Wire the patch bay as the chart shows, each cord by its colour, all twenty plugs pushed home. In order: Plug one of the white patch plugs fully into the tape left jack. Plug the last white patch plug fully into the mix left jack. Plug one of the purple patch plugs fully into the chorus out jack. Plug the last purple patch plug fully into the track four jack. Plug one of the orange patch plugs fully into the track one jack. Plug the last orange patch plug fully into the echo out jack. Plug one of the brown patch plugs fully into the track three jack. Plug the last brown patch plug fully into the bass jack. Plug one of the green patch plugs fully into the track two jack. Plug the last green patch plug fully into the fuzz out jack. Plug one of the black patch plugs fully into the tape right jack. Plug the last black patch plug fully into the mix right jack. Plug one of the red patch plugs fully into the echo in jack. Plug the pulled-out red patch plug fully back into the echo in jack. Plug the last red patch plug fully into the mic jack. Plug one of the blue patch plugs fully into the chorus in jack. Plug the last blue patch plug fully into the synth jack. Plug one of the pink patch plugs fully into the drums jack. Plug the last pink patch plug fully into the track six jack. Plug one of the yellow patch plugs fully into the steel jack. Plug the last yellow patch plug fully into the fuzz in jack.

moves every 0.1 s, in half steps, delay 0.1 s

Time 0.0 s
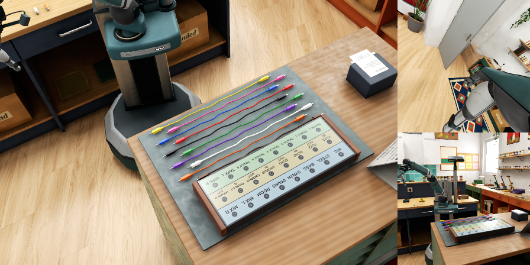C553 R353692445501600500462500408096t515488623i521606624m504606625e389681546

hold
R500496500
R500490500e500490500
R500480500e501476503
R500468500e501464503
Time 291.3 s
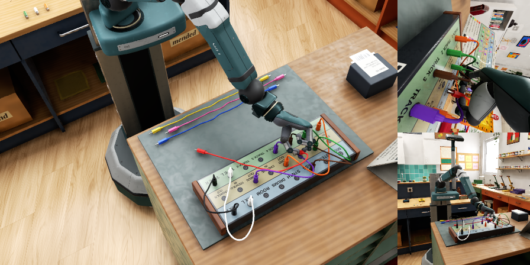C553 R555754416513556418599490509000t517534607i525555608m506545563e476658492

Ri495496498
Ri499494497
R500500500500500500500
hold
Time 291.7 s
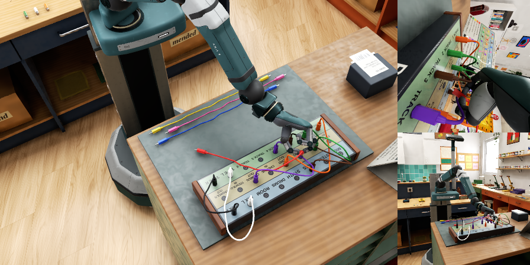C553 R556754416513556418599490509001t517535607i519556609m506545563e476658492

hold
R502508501494498498500
R502516504488496499500
R502518504
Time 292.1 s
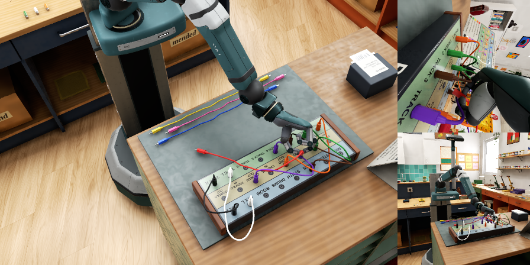C553 R556756416514553416599490510001t517535607i519556609m506545563e477660492

R500512503t501506497i501493496
R499508502498500499500t501508496i501492495
R499506502t501509496i502491495
Rt501510495i502490494
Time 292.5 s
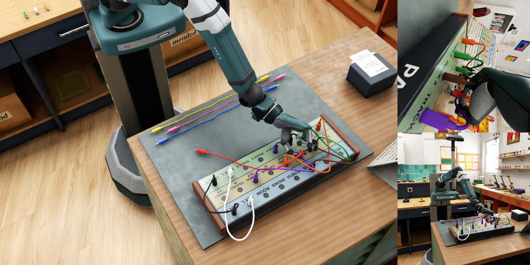C553 R556757417515552416599490511001t517535607i518556609m506545563e477661491

Rt501511494i502489493
R500502500t502512494i503488493
hold
hold
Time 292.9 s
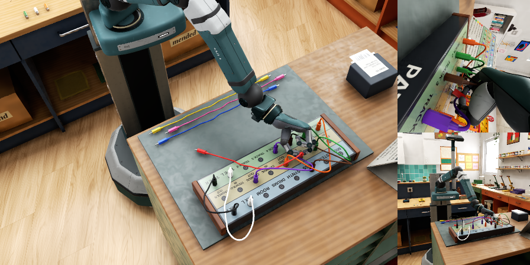C553 R556758417515552416599490511001t517535607i518556609m506545563e477661491

R500502503507502500500
R501504506514504500500
R503504507516504502500
R503504510518504503500
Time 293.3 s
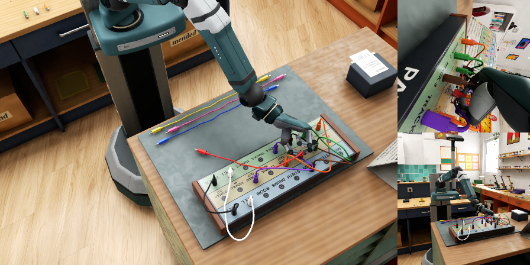C553 R556758417513557419599490509001t517535607i518557609m506545563e477660492

R502504511519506501500
R502506514519506501500
R504506512519506501500
R504508512517506500500
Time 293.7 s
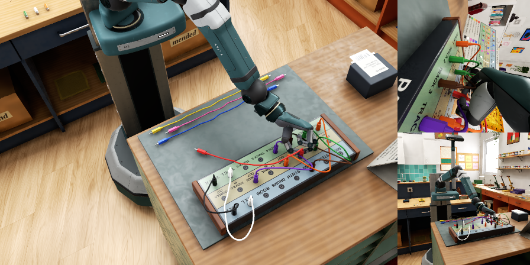C553 R556759419509568427599490503001t516535607i518557609m506545563e477658492

R502510511512504501500
R501510508
R500508503
R500508497
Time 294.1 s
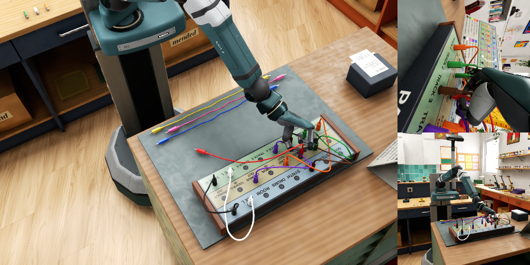C553 R557760421508572431599490501001t515534607i518557609m506545563e477658493

hold
R498508499500500500500
hold
hold
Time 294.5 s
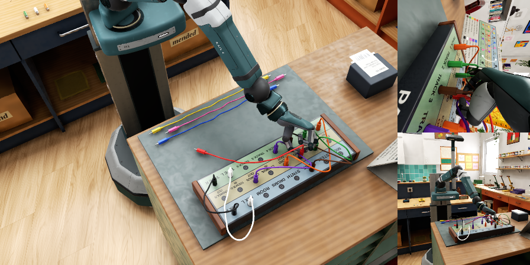C553 R557760420508571431599489501001t515534607i518557609m506545563e477659493

R500506500
hold
hold
hold
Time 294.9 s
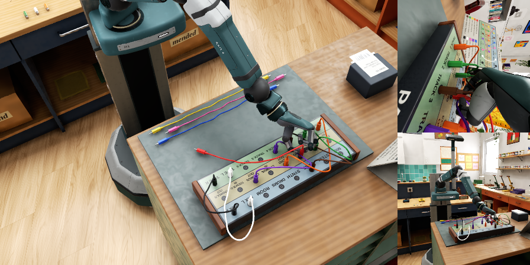C553 R557760420508572431599490501001t515534607i518557609m506545563e477659493

R500502500
R500498500t503509495i502492494m500500502
R500496500t502502498i500500497m500499506
R498492499500500503500t502497500i499506498m500497509
R501486496499496512500t502496501i499506499m500499508
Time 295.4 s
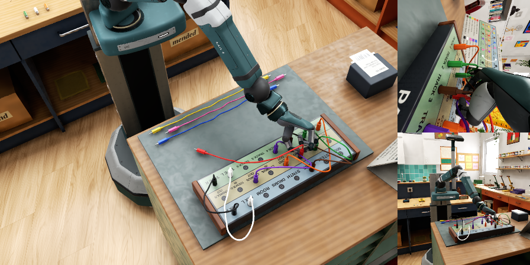C553 R557759420507572431600491501002t517534607i518558607m506543568e477658493

R503480490499492519500t501496500i499506500m500499504
R504482491500494514500i499504500m500500502
R503486495t500500499m500501502
hold
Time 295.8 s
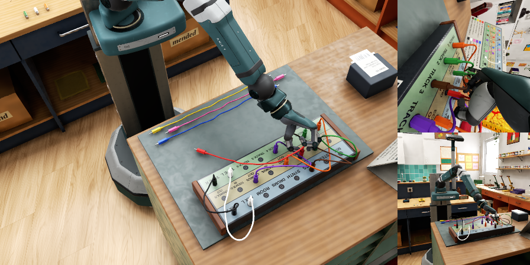C553 R557756419503572431600500505008t518530607i518564607m506542573e476657493

Rm500502502
Ri500500501m500501501
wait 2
Ri500499500
Rt500504500i501495500
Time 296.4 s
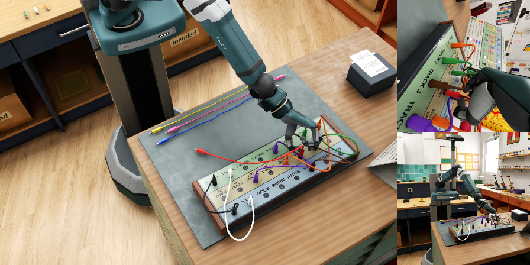C553 R557756419503572431600500505008t518531606i518565608m507544575e476657493

R499500502i501494500
R498500503i501494500
Rt500502500i501494500
R500502500i501494500
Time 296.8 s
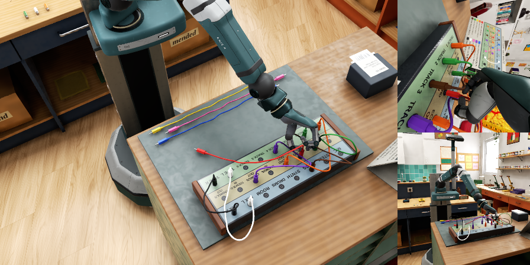C553 R557756419503572431600500505002t518535607i519558608m507544575e476656493

Rt500502500i500494500
R500504500t500502500i500494499
R500506500t500502498i500496497m500500499
Rt502512493i503487491m500500497
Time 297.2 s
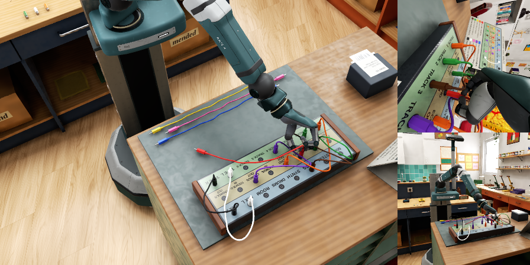C553 R557756419504572431600500505000t517536607i519553609m507544575e476657493

Rt503520487i505481485
Rt503523485i505479483m500500497
R497504500m500500497
Ri506478482m500500497
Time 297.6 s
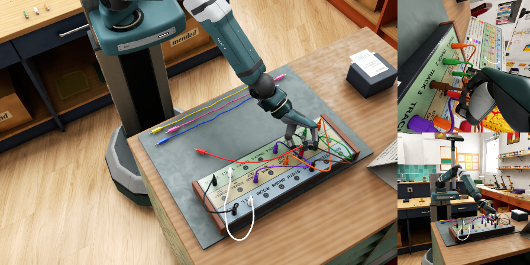C553 R557756419504572431600499505000t517537606i519553609m507544571e476657493

Rt504523484m500500497
R497508500m500500497
R496510502
R496514502i506477481m500500497
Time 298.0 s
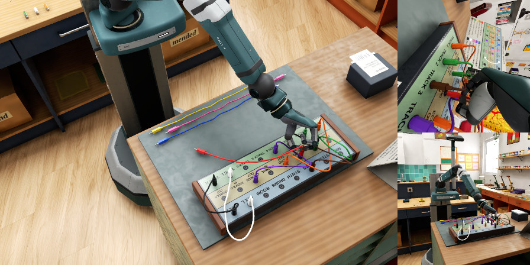C553 R557756419504572431600499505000t517537606i519553609m507544567e476657493

R496518499500500503500
R497522498m500500497
R495524497
R494524498
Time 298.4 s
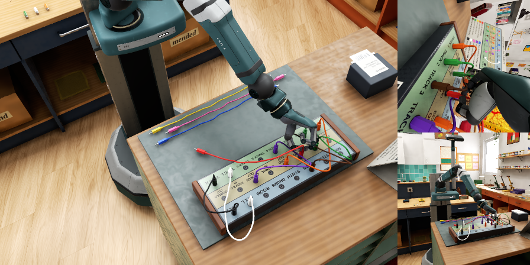C553 R557758419504572431600500505000t517537606i519553609m507544564e477658493

R496520499
hold
hold
R496510499
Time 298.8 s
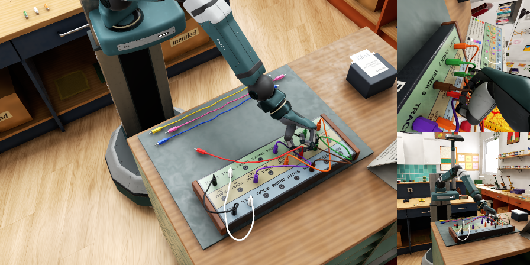C553 R557758419504572431600499505000t517537606i519553609m507544564e477658493

R497500500
R497498500
R497498500
hold
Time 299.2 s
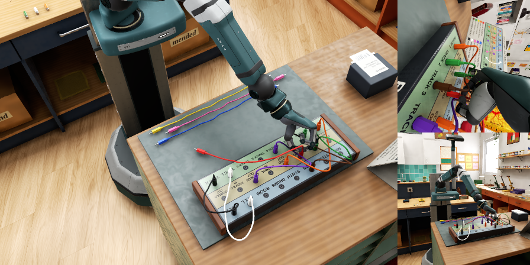C553 R557757420503572431600500505000t518537607i519553609m507544564e476657493

hold
hold
Rt503521486i505479483
Rt501510494i502493492m500500504
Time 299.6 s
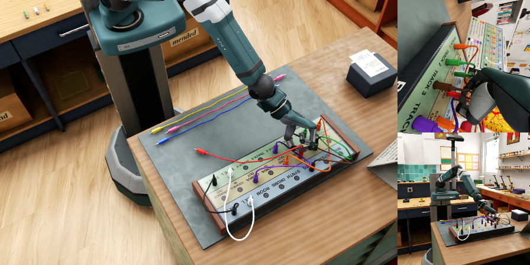C553 R557757420503572431600500505000t518537607i519553609m507544564e476657493

R498498499t500495499i499509498m500499505
Rt500491499i499515499m499499509
Rt499486501i498516500
R502498501500500500500t499490502i498513500
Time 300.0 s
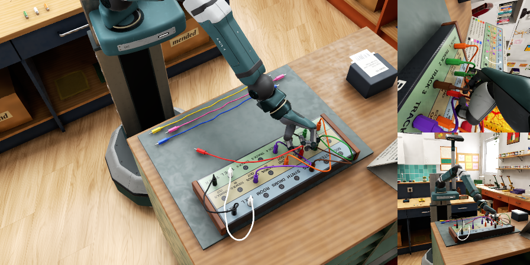C553 R557757419503572431600500505010t517529606i518566608m506543572e476657493

Rt500496501i499509499m500501503
hold
Rm500501502
Ri500500501
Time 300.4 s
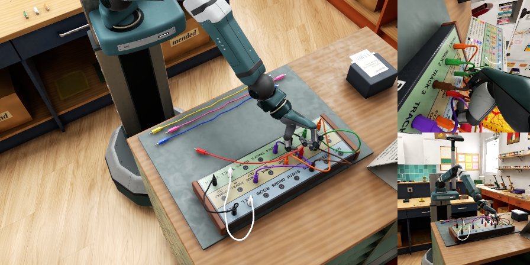C553 R557757419503572431600500505019t517525607i517574607m506544574e476657493

R499498502i500499501
R498496503i500498501
R499488509500498500500i500497500m500499500
R500474517i500497500m500499499
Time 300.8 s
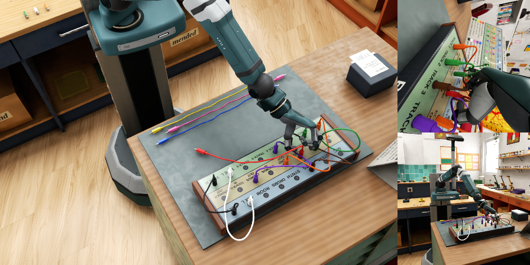C553 R557756420504572431600500505018t517525607i517571608m506544575e476656494

R499456526500498500500
R498438528500496500500i500498500
R484438533
R464458541500498503500
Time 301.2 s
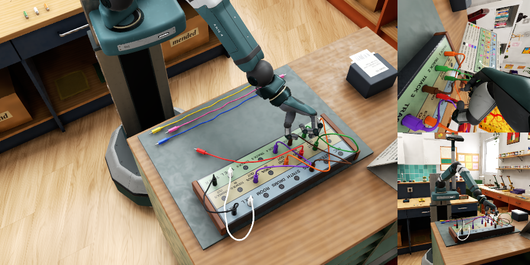C553 R556745426505572431600500507016t517525607i517569608m506543574e472646499

R440472553501498506500
R419472565503498507500
R405468575501498508500
R395466583503496510500
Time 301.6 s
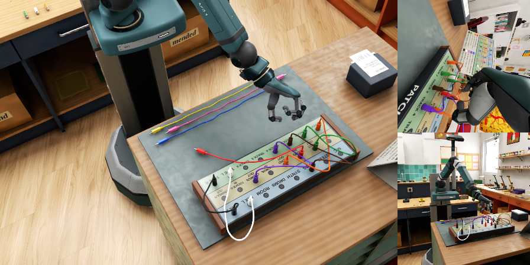C553 R540738440504573431599504510016t517525607i517569608m506543574e462632507

R394470574505492523500
R399478553511484547500
R409488529517476563500
R421496508522470569500
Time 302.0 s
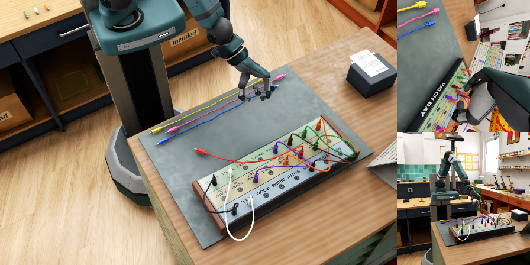C553 R517734453487576436590535525016t517525607i517569608m506543574e450621516

R434502493529468570500
R442504486533466567500
R443506480539464562500
R446508476543462557500
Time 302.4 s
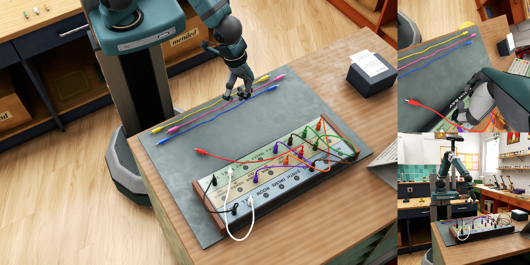C553 R506734451468579447561559552016t517525607i517569608m506543574e453625510

R446510476549464552500
R447514477555464546500
R450522477560466543500
R452530478565468536500
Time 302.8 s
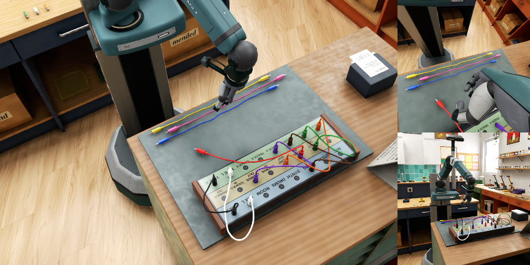C553 R492738446451582471520543588016t517525607i517569608m506543574e461639495

R455552480567470530500
R460580484564476523500
R473600490552484517500
R488606496530490509500
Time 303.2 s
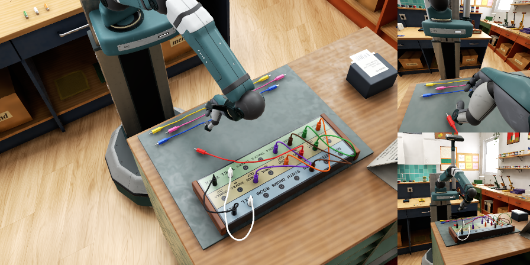C553 R485752444442582495502508600016t517525607i517569608m506543574e468666479

R499594502515494503500
R500572503506496502500
R500546503504498501500
R500520500
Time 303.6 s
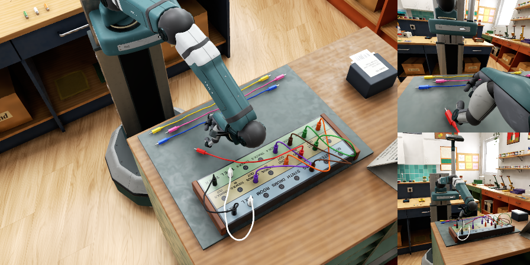C553 R484767444441581500499500600016t517525607i517569608m506543574e471682476

hold
hold
R496500468498506499500t500498500i500502500
R490502441498510499500
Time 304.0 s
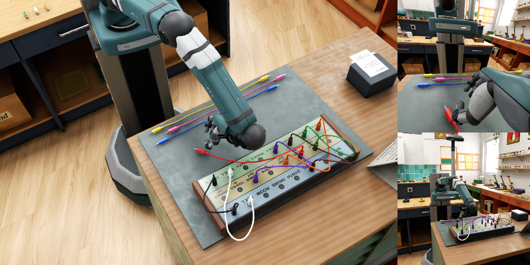C553 R484768442441581500500500600016t517525607i517569608m506543574e470684475

R489514453498508499500
R494526484
R496534502499502502500
R490536503
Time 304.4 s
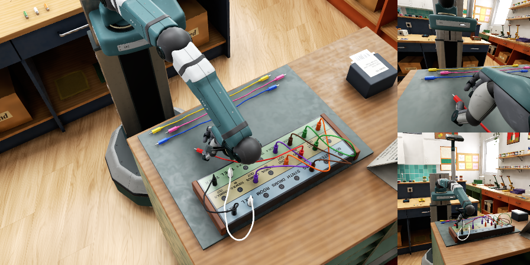C553 R482772436441581502505501600018t517524607i517570608m506543574e468694472

R488530499500502500500
R493522500
R497516500
R500510500
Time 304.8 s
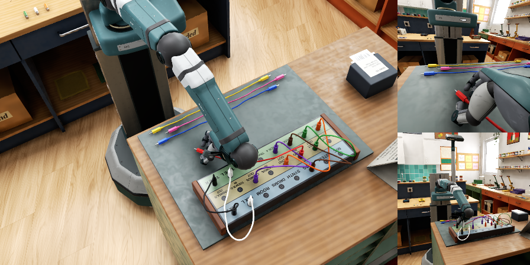C553 R480778436441581503506500600018t517524607i517570608m506543574e467698472

hold
hold
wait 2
Rt500505500i500495500
hold
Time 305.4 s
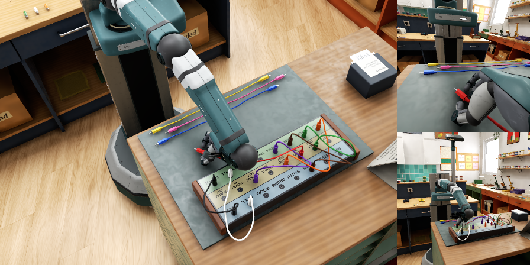C553 R481778436441581503506501600017t517524607i517570608m506543574e467698472

Ri500495500
Ri500495500
Rt500501500i500495500
Rt501502500i501495500
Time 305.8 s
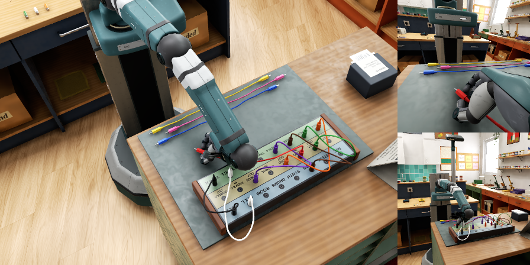C553 R481778436441581503506501600010t517529607i518564608m506543574e467698472

Rt501503500i501495500
Rt500504500i501495500
Ri501495500
Rt500504499i500499499
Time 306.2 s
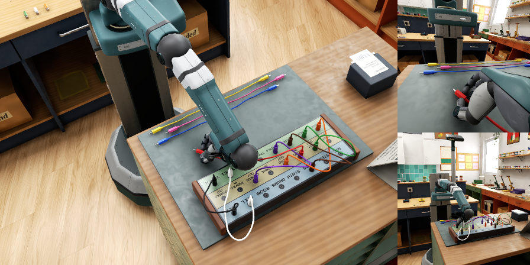C553 R481778436441581503506501600004t518532607i519559608m506543574e467698472

Rt500501499i500499499
Rt500502498i500496498m500501499
Rt500504497i501492496m500500497
Rt501507496i502491495m500500497
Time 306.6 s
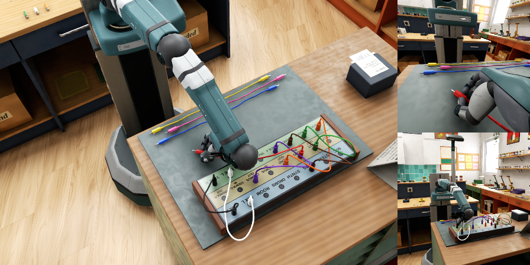C553 R481778436441581503506501600002t518533606i518557608m506544573e467698472

R500502500t500506497i501492496m500500497
Rt500502499i501495498m500500497
Rt500503498m500500497
Rt500504497i501494497m500500497
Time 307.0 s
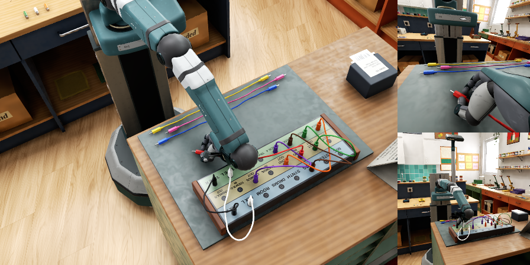C553 R481778436441581503506501600002t518533606i519557608m506543569e467698472

Rt500505496i501493496m500500497
R499496502t499506496m500500497
R500490500t500507496i502491495m500500497
R500478500t500506496i502492495
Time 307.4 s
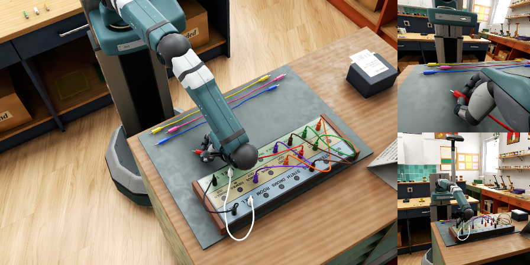C553 R481778436441581503506501600002t518534606i518557608m506543566e467697472

R500470500t499503498i501495497m500501498
R499478502t499502498i500496498
Rm500501499
hold
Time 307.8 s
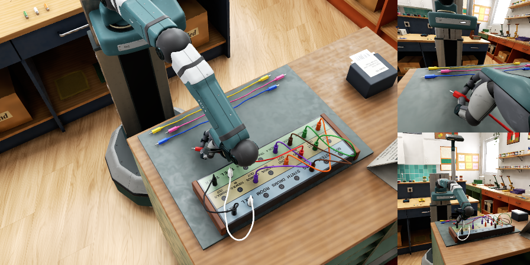C553 R481773437441581503506501600002t518534606i519557608m506544563e467693472

hold
R500468500494502498500
R500434500485506497500
R499402502476508495500t500503498i501495497
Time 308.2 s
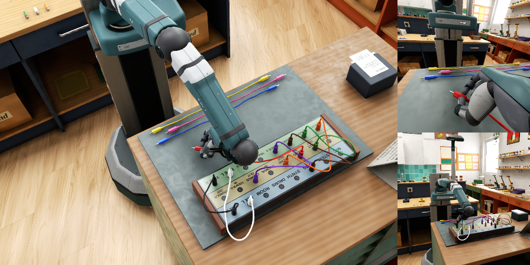C553 R481767436442582500507506600002t518534606i518557608m506545563e466683472

R501388506469512492500t500504497i501494496
R517386514456514486500t500505497i502493496
R536394525443518480500t500506496i502492495
R552420534438520473500t500507496i502491495
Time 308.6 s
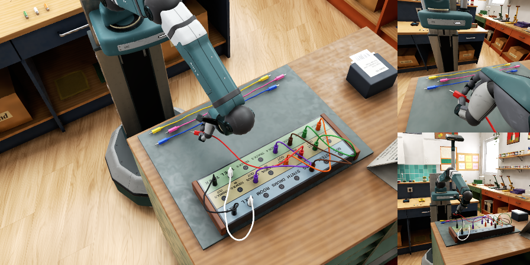C553 R484747438448583483517530594002t518534606i519557608m506545563e462650485

R561444538438522466500t500508495i501490494
R567466537440522460500i501491495
R569478537445522454500
R573486539449522447500
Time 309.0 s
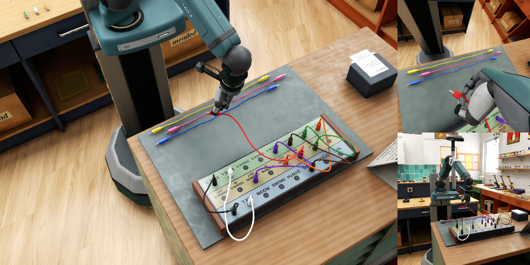C553 R498736445464580453542559569002t518534607i519556607m506545563e455629505

R576492541456522442500
R582496541461522438500
R588498538469520434500
R601498530472516432500
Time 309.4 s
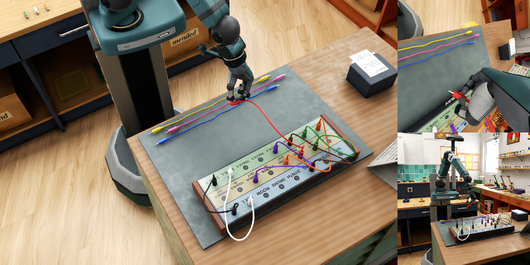C553 R515734452487573433576551541002t518534606i520556607m506545563e450621516

R614502515478514431500
R626508496485510438500
R631512475490506451500
R629514452493504468500
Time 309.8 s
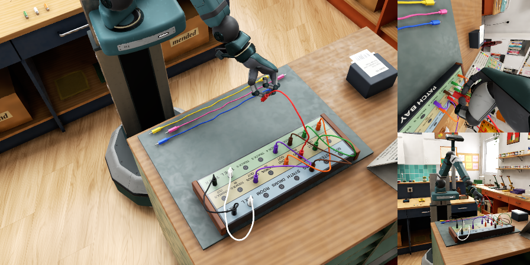C553 R539734452511564424595516527001t518534606i520556607m506545563e461628513

R626516440497502480500
R622518432496502488500
R617522428497500490500
R614532426497502493500
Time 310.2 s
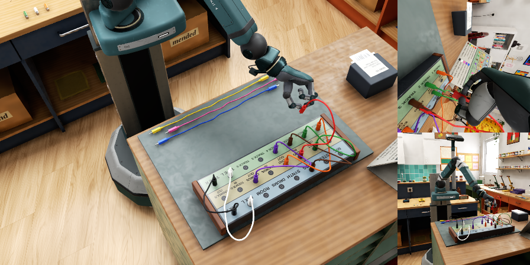C553 R565736439518560422597503525002t518534606i520556608m506545563e475644505

R606542426499502494500
R581558437498502496500
R549568451
R523564467498502499500
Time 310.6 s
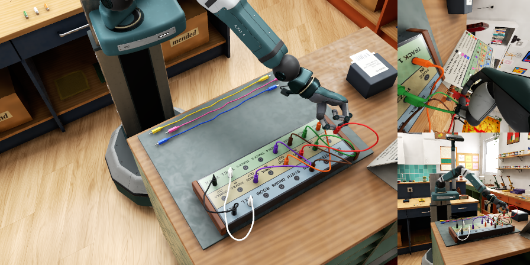C553 R584746425519559422597500523002t518534606i520556608m506545563e485666497

R509554480t501510495i501488494
R503534490
Rt501507496i501491495
R500502500498500499500t501505497i502493497
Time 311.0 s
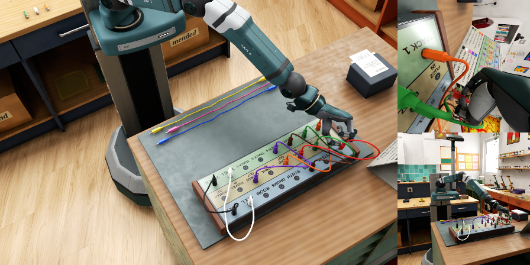C553 R586754421518559421597500522002t517534607i518556609m506545563e486674496

R500500500i501493497
hold
Rt500506497
hold
